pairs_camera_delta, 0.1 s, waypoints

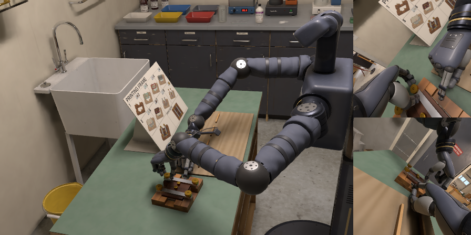R 45 229 1551, -5 98 19, -39 15 -91, 0, tips 33 78 94, 29 110 121, 5 40 64, -10 37 59, -22 38 54. L -37 218 1464, 8 87 50, 74 28 -61, 28, tips 16 -25 124, 23 -69 126, 7 -69 125, -10 -40 62, -22 -40 57. Base. Camera 966, -8 -86 -50

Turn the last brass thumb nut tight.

R: position x=+2 y=+13 z=+9 rotation rx=+3.1 ry=-0.1 rz=-1.1 thumb thumb_x=+0 thumb_y=+0 thumb_z=+0 index index_x=-3 index_y=-26 index_z=+6 middle middle_x=+0 middle_y=+0 middle_z=+0 ring ring_x=+0 ring_y=+0 ring_z=+0 little little_x=+0 little_y=+0 little_z=+0 | L: position x=-3 y=+2 z=+0 rotation rx=+0.0 ry=+0.5 rz=-0.1 grip=-3 thumb thumb_x=-1 thumb_y=-2 thumb_z=+0 index index_x=+0 index_y=+3 index_z=+0 middle middle_x=+0 middle_y=+3 middle_z=+0 ring ring_x=+0 ring_y=+0 ring_z=+3 little little_x=+1 little_y=+0 little_z=+2 | base forward=+0 left=+0 turn_left=+0.0
